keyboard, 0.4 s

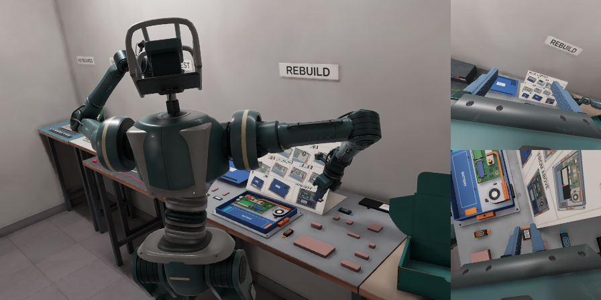R 276 717 1346, -32 88 35, 75 1 66, 19. L -234 228 1564, 70 37 61, 68 -11 -72, 110. Base. Camera 811, -4 34 94, 99 11 0

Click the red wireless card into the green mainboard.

R> a89 w64 q1 x10
